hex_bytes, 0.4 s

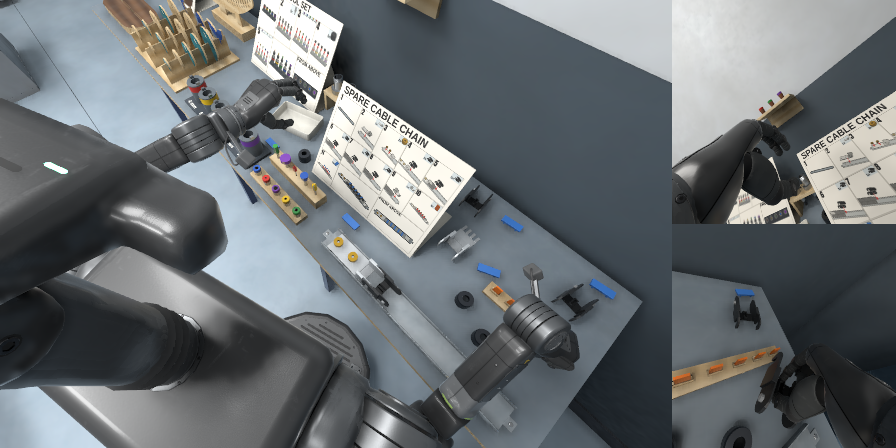R 403 724 83, -4 100 0, 98 4 -21, 8, tips 16 32 124, 16 64 125, 7 45 63, -10 42 56, -22 42 51. L -110 487 545, 50 71 50, -50 71 -50, 41, tips 15 -19 124, 24 -75 125, 6 -74 125, -10 -40 66, -22 -39 59. Base. Camera 817, -3 88 46, 100 3 0

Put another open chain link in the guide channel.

8E468176084C7BE298FFF800800800800800800800800800800800800800800800800800800800800800929800800800800800800800800800800800800800800800800800800
